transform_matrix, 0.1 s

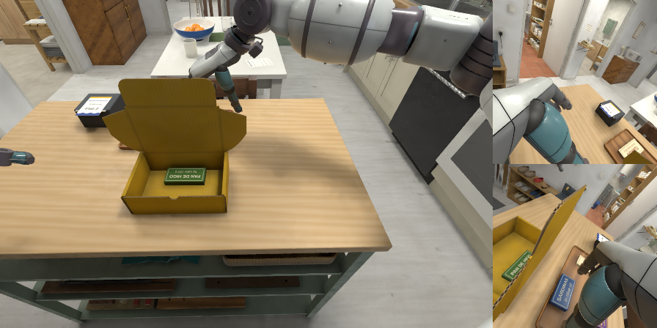R 770 -181 155, 2 -1 -100, 43 90 0, 80, tips 22 -12 152, 21 123 155, 9 54 92. L 664 242 244, 54 -56 -62, -70 -71 3, 83, tips 21 14 152, 22 -125 154, 8 -54 93. Base. Camera 217 -33 516, 63 -28 -72, -41 -91 0
right matrix: -0.901 0.433 0.019 0.770 0.433 0.901 -0.009 -0.181 -0.021 0.000 -1.000 0.155; gripper: 0.080; thumb: 0.022 -0.012 0.152; index: 0.021 0.123 0.155; middle: 0.009 0.054 0.092
left matrix: 0.465 -0.698 0.544 0.664 -0.417 -0.715 -0.561 0.242 0.781 0.034 -0.624 0.244; gripper: 0.083; thumb: 0.021 0.014 0.152; index: 0.022 -0.125 0.154; middle: 0.008 -0.054 0.093
base: 0.000 0.000 0.000

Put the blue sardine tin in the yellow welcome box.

right matrix: -0.905 0.424 0.017 0.797 0.424 0.906 -0.008 -0.145 -0.019 0.000 -1.000 0.125; gripper: 0.081; thumb: 0.021 -0.012 0.153; index: 0.021 0.128 0.153
left matrix: 0.465 -0.699 0.543 0.664 -0.417 -0.714 -0.563 0.242 0.781 0.036 -0.623 0.243; thumb: 0.021 0.013 0.152; index: 0.022 -0.130 0.153; middle: 0.008 -0.055 0.093
